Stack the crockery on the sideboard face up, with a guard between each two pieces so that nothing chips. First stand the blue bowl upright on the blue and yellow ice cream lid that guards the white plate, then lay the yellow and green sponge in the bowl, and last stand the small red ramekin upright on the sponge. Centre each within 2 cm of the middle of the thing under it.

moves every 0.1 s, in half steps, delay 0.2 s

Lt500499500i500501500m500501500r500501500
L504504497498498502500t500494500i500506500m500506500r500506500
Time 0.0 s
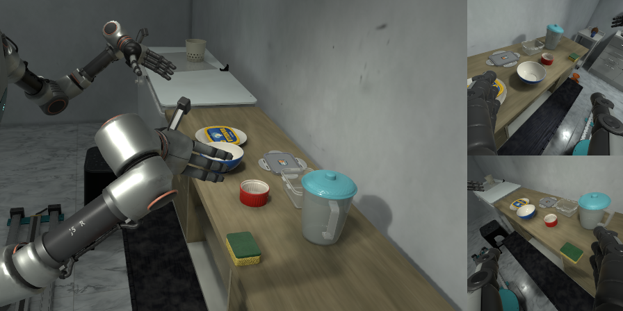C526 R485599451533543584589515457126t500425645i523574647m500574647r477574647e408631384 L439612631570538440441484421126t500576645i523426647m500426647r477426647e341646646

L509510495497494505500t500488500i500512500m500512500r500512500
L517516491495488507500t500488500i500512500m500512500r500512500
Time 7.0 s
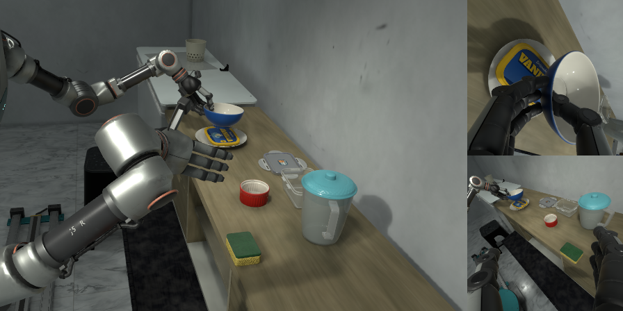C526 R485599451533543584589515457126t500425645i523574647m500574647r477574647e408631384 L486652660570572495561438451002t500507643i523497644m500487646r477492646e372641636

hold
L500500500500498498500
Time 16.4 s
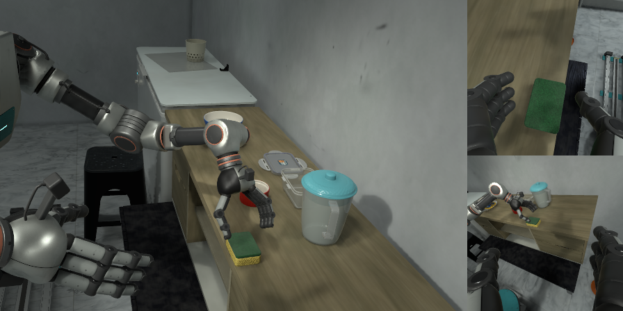C526 R463599377560543568569515429126t500425645i523574647m500574647r477574647e367631340 L518660478531580449409509459086t500553645i523449647m500449647r477449647e435635554

hold
L500516500t500497500
L500534500t500494500i500502500m500502500r500501500
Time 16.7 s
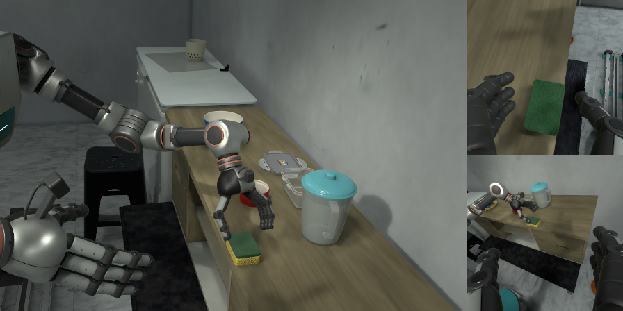C526 R463599377560543568569515429126t500425645i523574647m500574647r477574647e367631340 L518660478531580449409509459086t500553645i523449647m500449647r477449647e435635554

L500544500t500497500
L500548500i500501500m500501500r500500499
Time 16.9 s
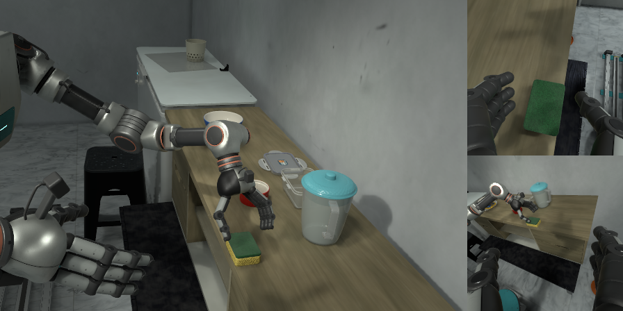C526 R463599377560543568569515429126t500425645i523574647m500574647r477574647e367631340 L518662477531580449409509459085t500552645i523449647m500449647r477449647e434636554

L498544500498498498500t500496500i500502500m500502500r500502500
L498534502t500498500i500505500m500505500r500504500
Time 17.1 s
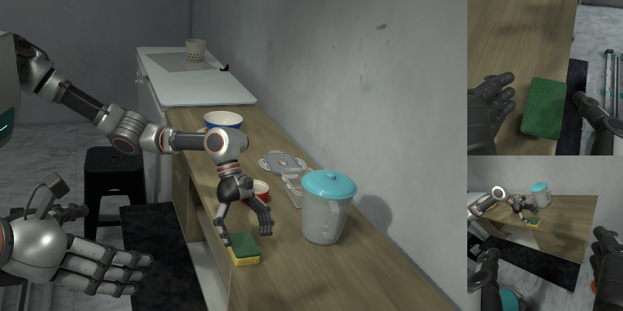C526 R463599377560543568569515429126t500425645i523574647m500574647r477574647e367631340 L518669477531580449409509459082t500549645i523450647m500450647r477450647e433638554

L500520502t500493500i500510500m500510500r500509500
Lt500491500i500512500m500512500r500512500
